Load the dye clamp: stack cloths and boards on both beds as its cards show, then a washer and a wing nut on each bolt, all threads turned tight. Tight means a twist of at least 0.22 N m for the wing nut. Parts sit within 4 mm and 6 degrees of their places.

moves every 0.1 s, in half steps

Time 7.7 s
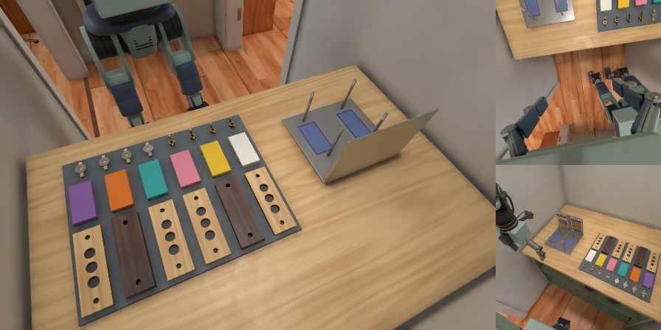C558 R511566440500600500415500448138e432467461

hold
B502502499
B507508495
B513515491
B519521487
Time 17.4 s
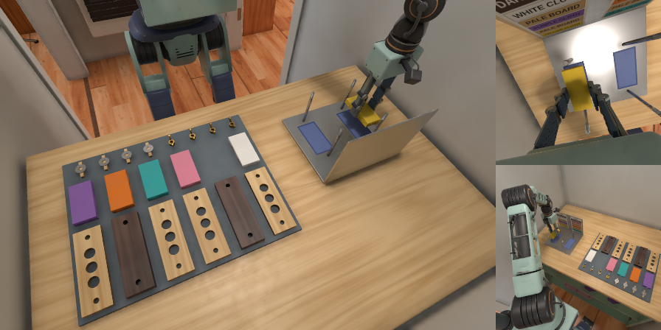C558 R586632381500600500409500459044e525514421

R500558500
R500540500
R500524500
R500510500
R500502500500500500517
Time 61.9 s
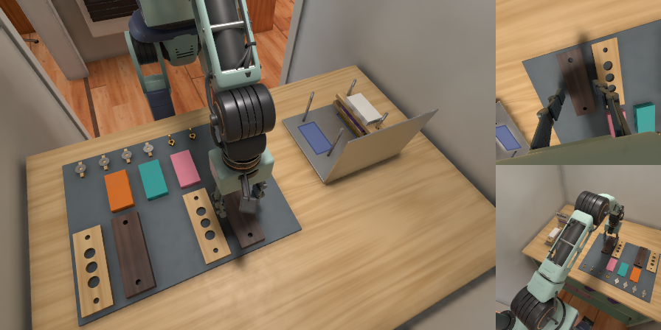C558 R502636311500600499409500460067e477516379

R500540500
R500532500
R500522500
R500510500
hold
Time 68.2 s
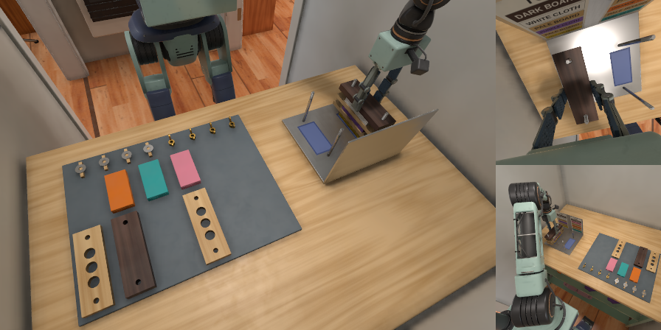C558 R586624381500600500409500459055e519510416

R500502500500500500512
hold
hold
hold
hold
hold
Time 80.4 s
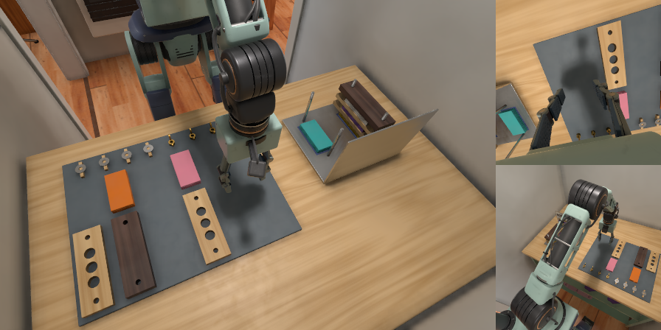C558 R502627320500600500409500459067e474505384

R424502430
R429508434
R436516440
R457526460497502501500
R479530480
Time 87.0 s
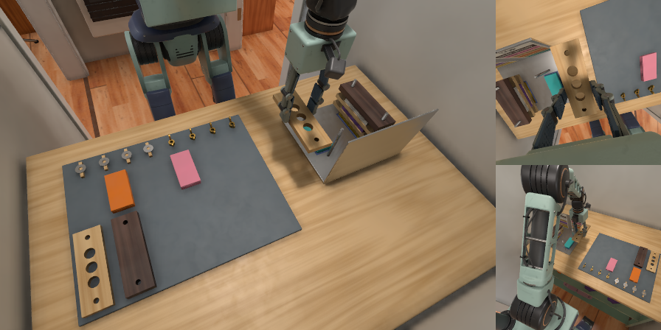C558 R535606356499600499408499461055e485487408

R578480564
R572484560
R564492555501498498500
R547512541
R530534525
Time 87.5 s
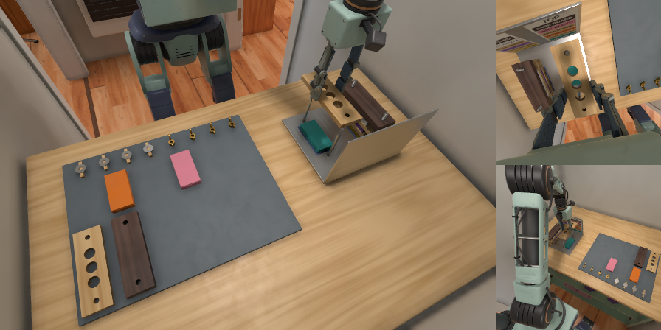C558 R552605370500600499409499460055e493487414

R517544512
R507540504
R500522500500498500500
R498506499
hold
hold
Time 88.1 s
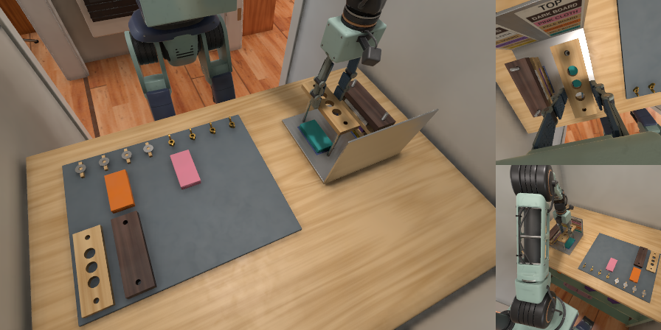C558 R553612371500600499409499459055e497490412

R500502500
R501504498
R501508498
R500510500
R500512500
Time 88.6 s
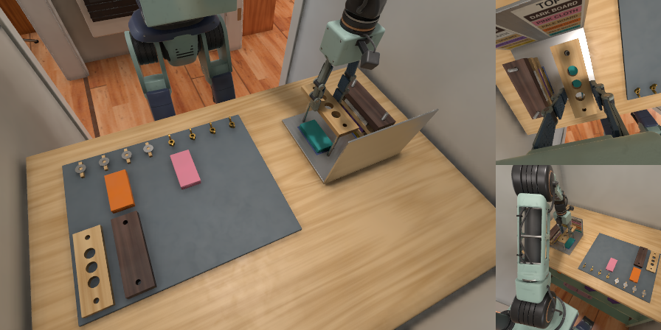C558 R553614371500600499409499459055e497491411

R500512500
hold
hold
hold
hold
R500518500
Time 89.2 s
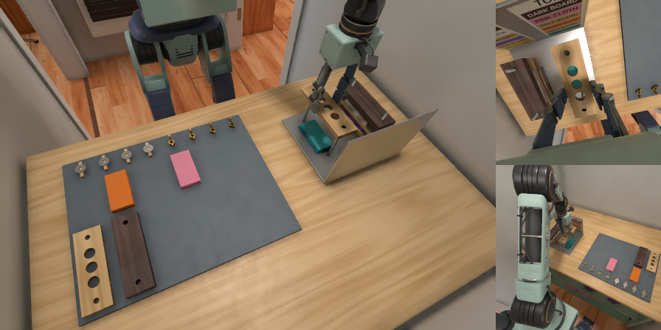C558 R553616371500600499409499459055e498492411

R500540500e510518482
R500558500500502500500e516528478
R500566500
R500566500
R500564500
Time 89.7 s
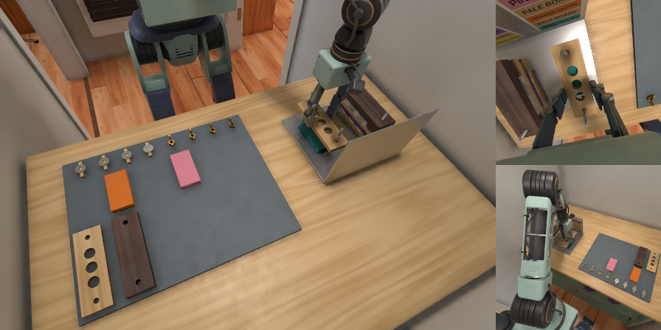C558 R553631371499600500409499459055e503500406

R500548500
R500530500
R500512500
R500504500500500500512
hold
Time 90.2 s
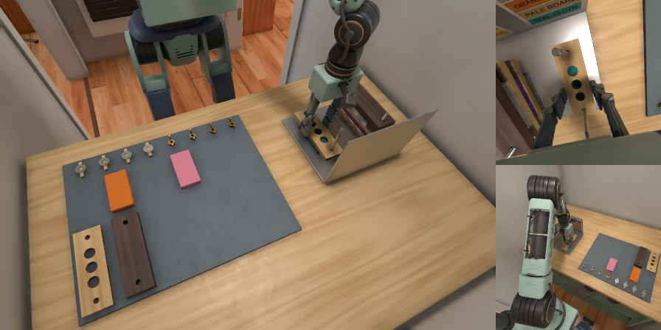C558 R554639370500600499409499459056e505504404

hold
hold
hold
hold
R496480499
R491460497
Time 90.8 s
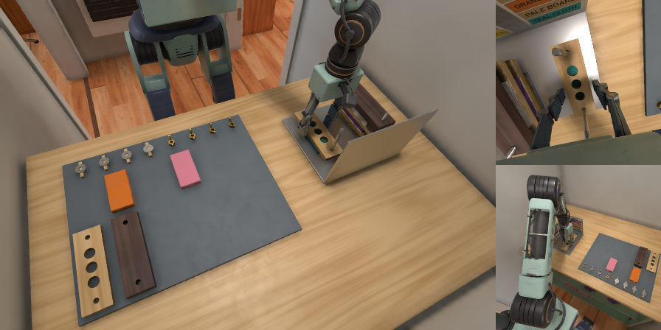C558 R553637370499600499409499459067e505503404

R468452487
R444458477500500500494
R420474467
R407492464
R400500460
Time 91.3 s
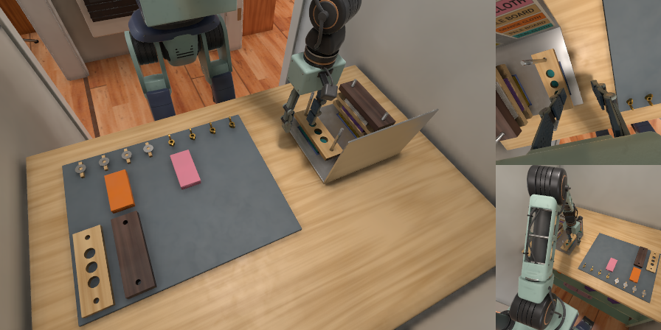C558 R536628364500600499409500459061e492494403

R398500457
R400500460
R400502460
R400502460
R400502458
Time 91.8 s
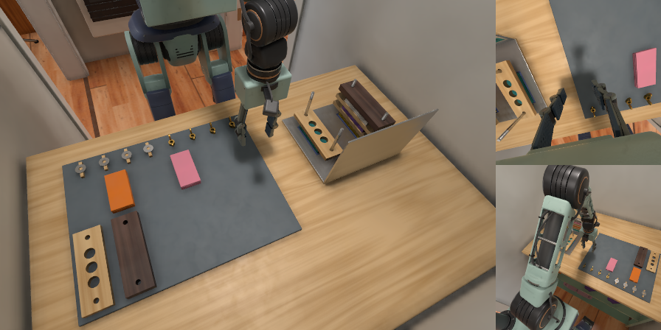C558 R511629354500600499409500459061e477491398

R398502459
R398502459
R400502458
R402502458
R400502460
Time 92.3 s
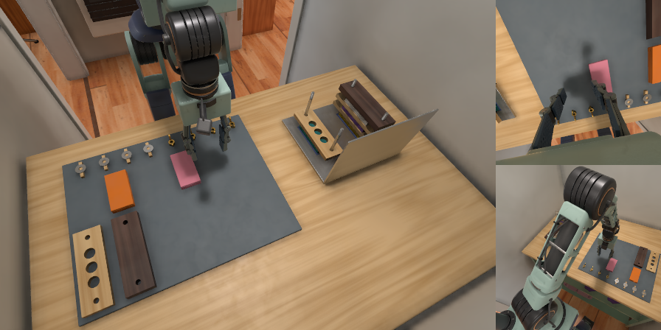C558 R480629341500600500409500459061e461491393

R400502460
R400500458
R400502460e439516486
R400502460
R398502459
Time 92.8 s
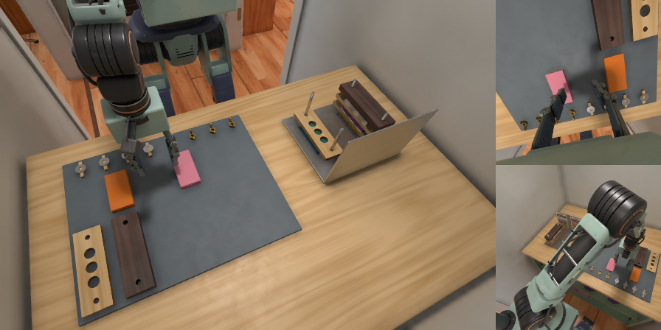C558 R452629331500600500409500459061e445495389

R402504458
R409506463
R433514473
R460520482
R484514492
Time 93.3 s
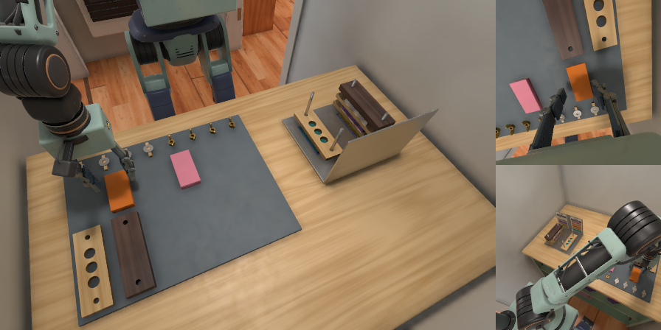C558 R431632322500600500409500459061e434503386

hold
hold
hold
R500512500
R500526500
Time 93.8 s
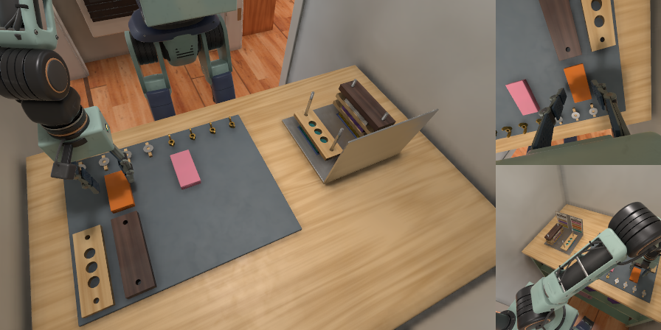C558 R431634322499600500409499459061e434503385

R501536498
R501538498
R500532500
R500522500
R499510502
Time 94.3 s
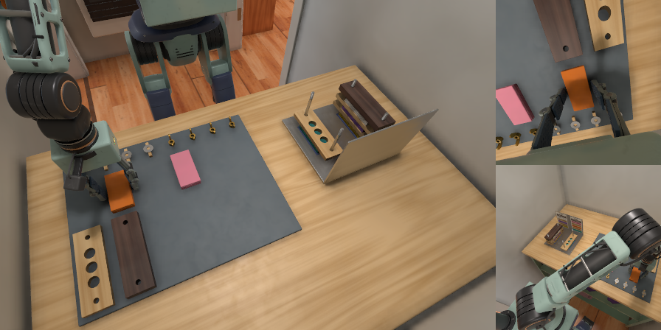C558 R431642322499600500409499459061e433509382

hold
R500500500
hold
R500500500500502500477
R500500500
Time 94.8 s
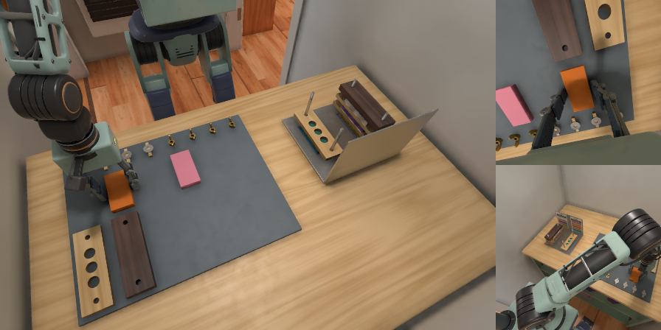C558 R431643322499600500408499460055e433509381

R500500500500500500500
hold
hold
hold
R500490500
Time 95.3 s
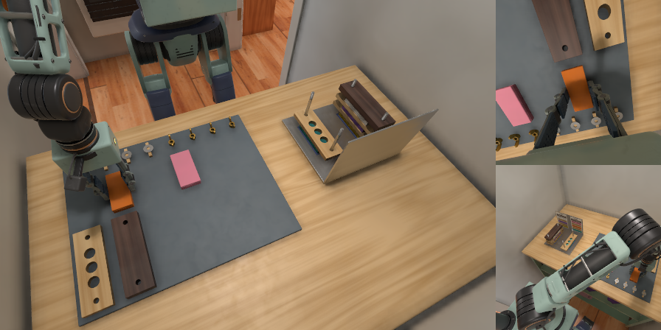C558 R431643322499600500408499460045e433509381

R500472500
R506446502500500500492
R517422506
R539420515
R567438527
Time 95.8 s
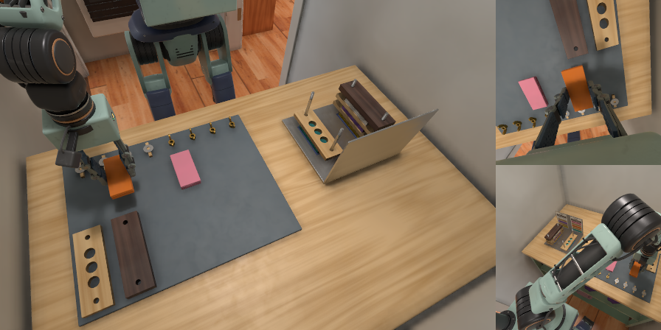C558 R437626325499600499408499460044e436498388

R588458532
R596474535
R597480537
R599480538
R599480538
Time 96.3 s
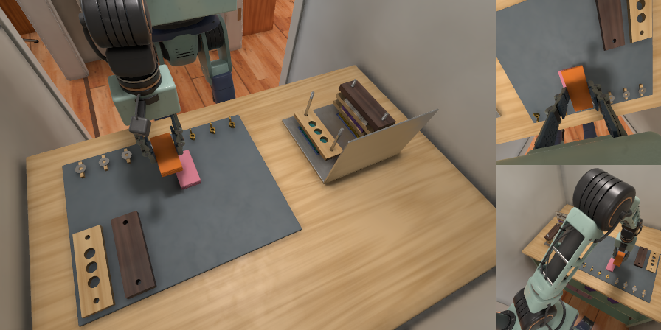C558 R464618334499600499408499460044e450489396

R599482538
R599482538e538486519
R600480536
R598480535500498500500
R599480538
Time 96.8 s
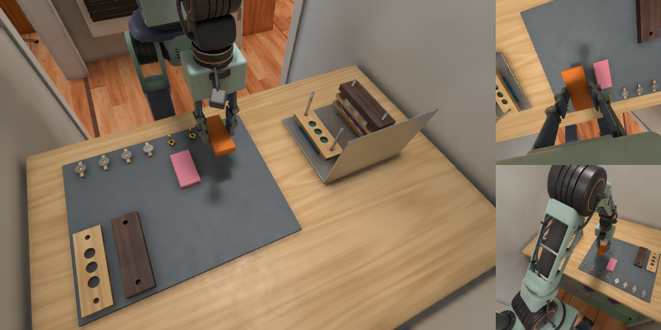C558 R491613344499600499409498459044e462484402

R601480538
R599480538501500498500
R598482535
R599482538
R599480538
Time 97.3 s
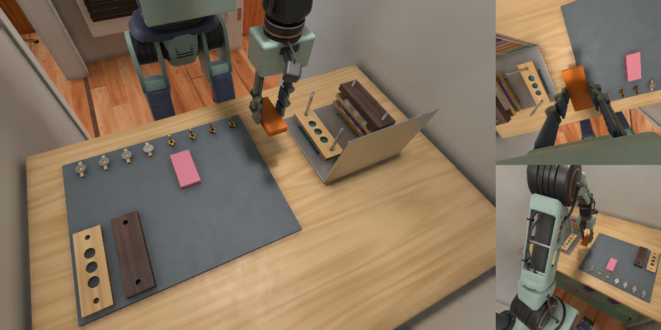C558 R519608355499600499409499459044e475483407

R599480538
R598482535
R596482535
R584484533
R565490526
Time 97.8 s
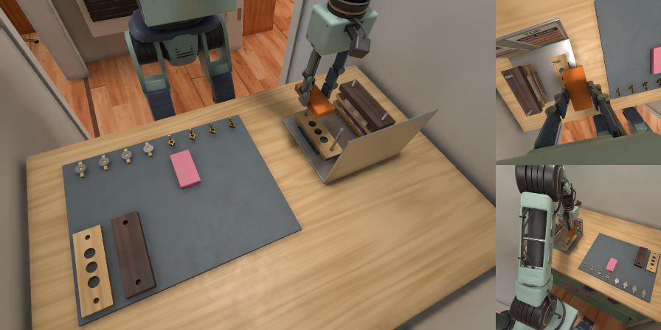C558 R544603364499600499409499459044e486486410

R549508517
R542530514
R536544512
R530540510
R519528506
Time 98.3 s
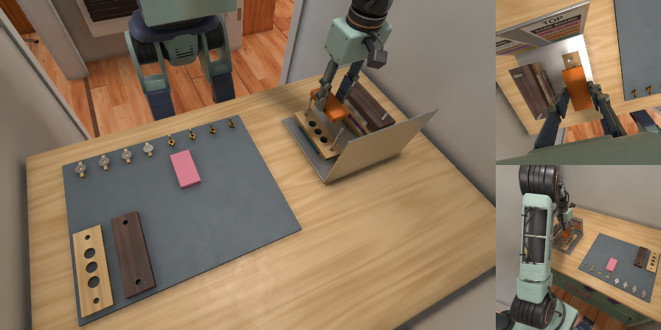C558 R555611367499600499409499459044e495492408

R507512504
hold
hold
hold
R500516500e500510487
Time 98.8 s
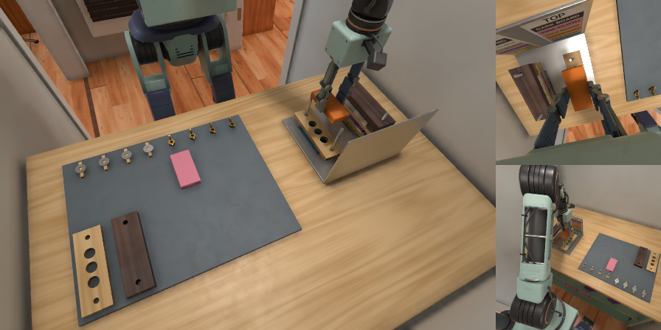C558 R555612368500600499409499459044e496492408

R500536500e506518483
R500560500
R500574500
R500574500
R500562500
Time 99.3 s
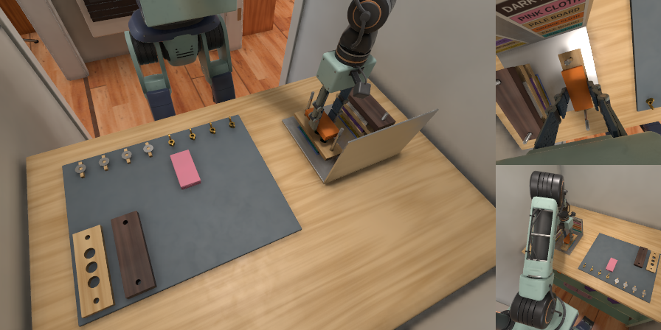C558 R555630367499600499409499459044e500500403

R498544499
R500528500
R499512502
R500504500500500500517
hold
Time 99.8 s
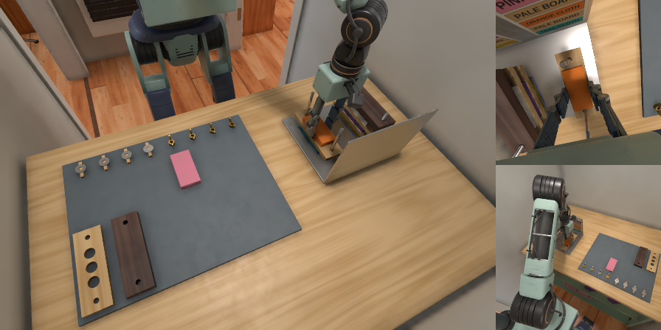C558 R555635367499600499409499459048e502504401

hold
hold
hold
hold
R498480499
R493462496
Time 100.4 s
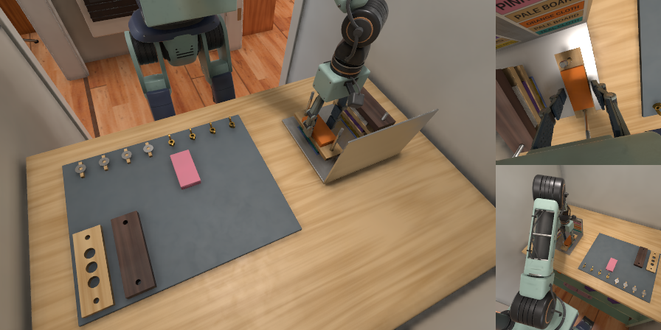C558 R555635367499600499409499459061e502503401

R477462486
R460476474500500500506
R439490456
R422498444498500499500
R413502439
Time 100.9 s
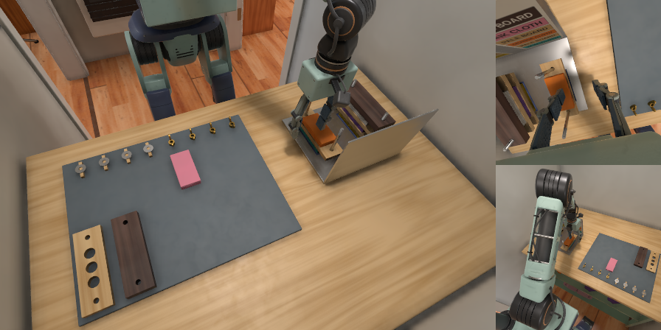C558 R541628358500600498409499459067e492498399

R411502438498500499500
R409504438
R409504438498500499500
R411504438
R411504438
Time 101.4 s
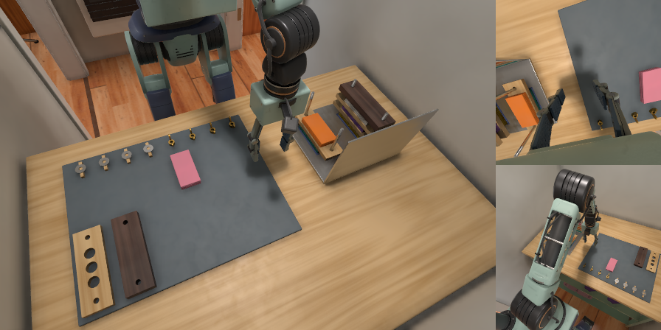C558 R517629341501600497409500459067e478497392

R412506436497500501500
R412504436
R411504438498500499500e443514474
R411504438498500499500e441516476
R411504438496500499500
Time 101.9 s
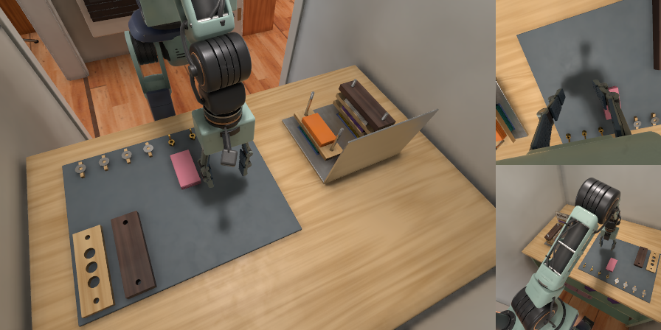C558 R492630324501600496409499459067e463501385

R413504439
R411504438
R414504437498500499500
R413504439
R411504438496502501500
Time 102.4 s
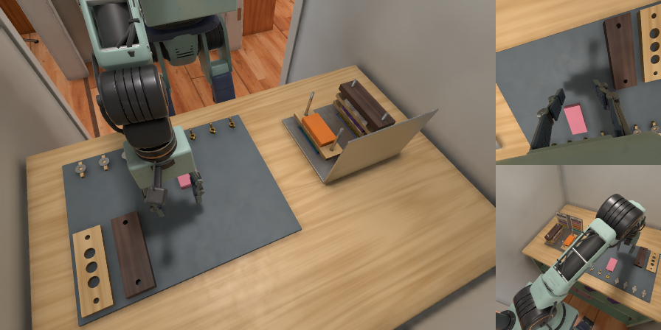C558 R467631308502600495409500459067e449509379

R409506438
R409506438
R411504438498500499500
R411504438
R415504440496500501500
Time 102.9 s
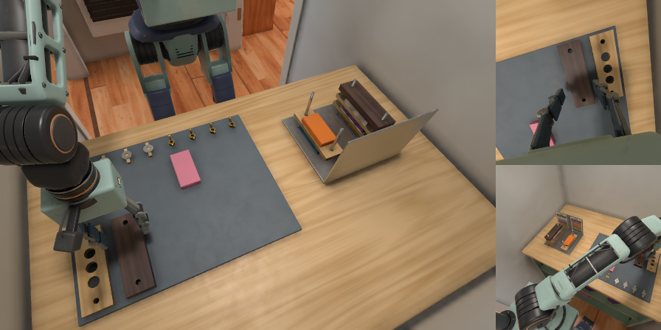C558 R442632291503600493409500459067e438523373

R421504441
R437504455
R458502469
R480500483
hold
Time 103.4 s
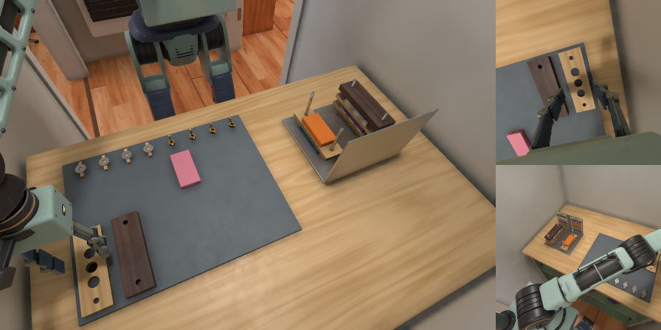C558 R428633280503600492409499459067e434539370

R501500498498500499500
hold
hold
R500512500
R501524498
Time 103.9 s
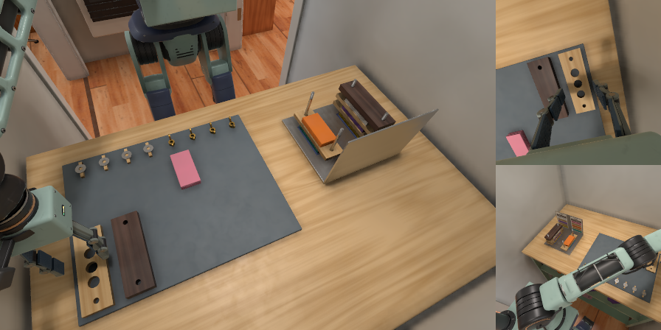C558 R428634280503600491409499459067e433539370

R501536498
R501538496
R503532499
R503522499
R501512498
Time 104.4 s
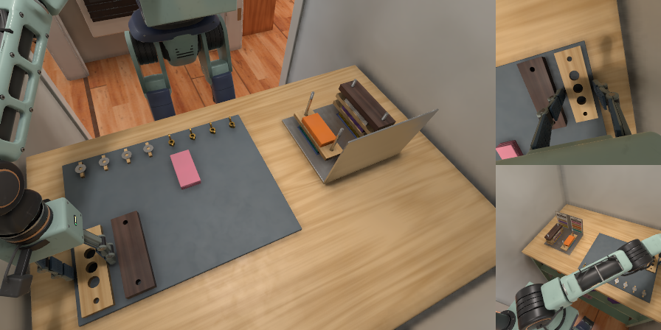C558 R428642279503600492409499459067e434546368

hold
hold
R500498500500500500477
hold
hold
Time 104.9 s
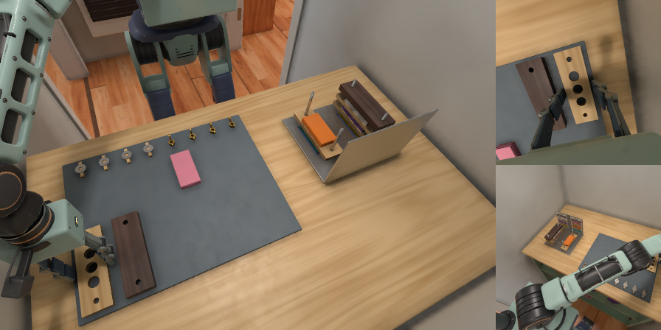C558 R428643279503600492409499459060e434547368

hold
hold
hold
R500498500
R500482500
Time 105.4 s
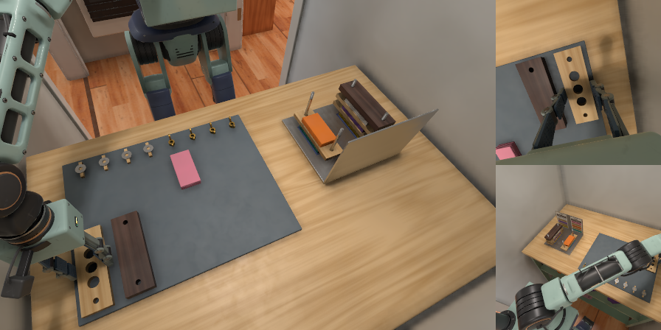C558 R428643279503600492409499459055e434547368

R502458501
R510432508
R521420518
R543428534
R566448548e511404529
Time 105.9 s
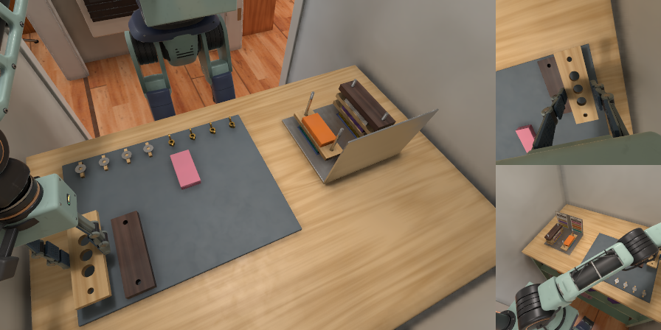C558 R433626283503600491409499459055e435528372

R582468557
R585478560
R586484563
R584484562
R585484560
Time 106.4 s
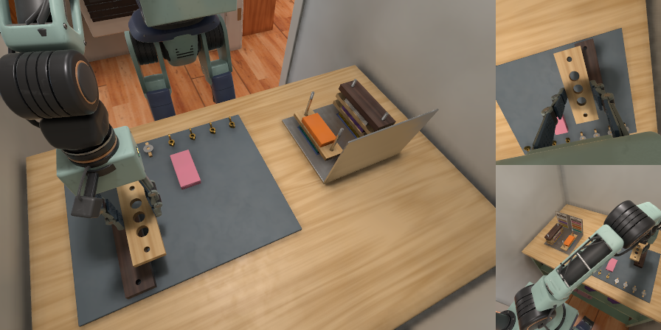C558 R454620298503600491409499459055e443507381

R587484561
R586484563
R586482563
R585482560
R585484560
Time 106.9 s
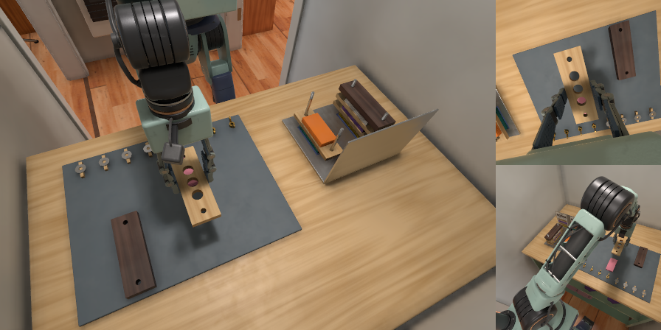C558 R480615316503600491409499460055e455495390

R585484560e535472529
R585484560e535476529
R585484560e539478528
R586484563e539480528
R585484560
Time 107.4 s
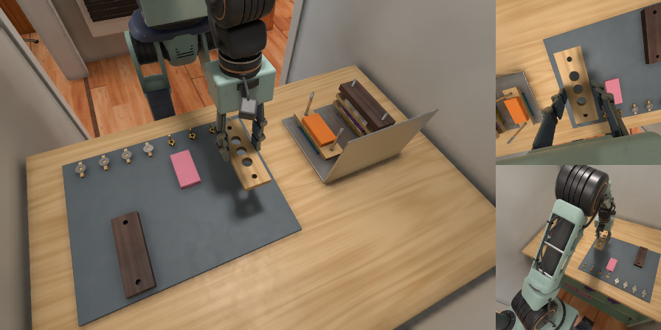C558 R504611333503600491409499460055e466488398

R585484560
R587482561
R583484562
R585484560500498500500
R585484560
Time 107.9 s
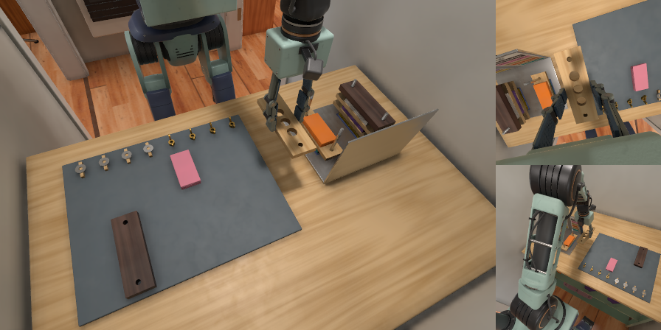C558 R527607350503600491409499459055e477484406

R587484561
R583484560
R578486556
R570494549
R553514537
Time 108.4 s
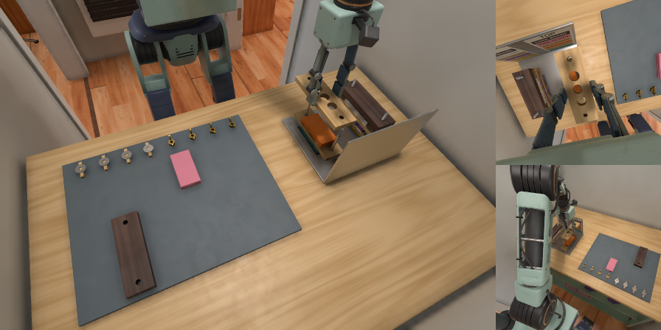C558 R550603365503600491409499459055e488485412

R532534524
R515544511
R505540504
R502524501
hold
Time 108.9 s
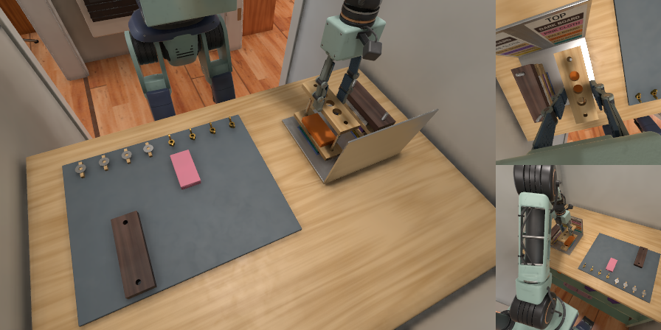C558 R555612369503600491409499459055e493489411

hold
hold
hold
R499502497
R499504497
R501506498
